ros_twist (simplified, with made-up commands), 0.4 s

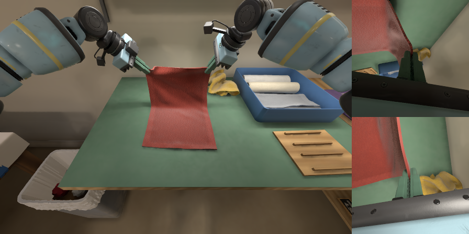R 723 -127 179, 37 34 -86, 92 -1 39, 3. L 723 116 179, 32 -57 -76, 92 0 39, 3. Base. Head 0 45. Camera 225 0 413, 71 0 -71, 0 -100 0

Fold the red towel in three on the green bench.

right_twist: {linear: {x: 0.021, y: 0.000, z: -0.018}, angular: {x: 0.00, y: -0.03, z: 0.01}}
right_gripper: {position: 0.001}
left_twist: {linear: {x: 0.019, y: 0.000, z: -0.017}, angular: {x: 0.00, y: -0.03, z: 0.00}}
left_gripper: {position: 0.004}
cmd_vel: {linear: {x: 0.000, y: 0.000}, angular: {z: 0.000}}
head: {pan: 0.00, tilt: 0.00}
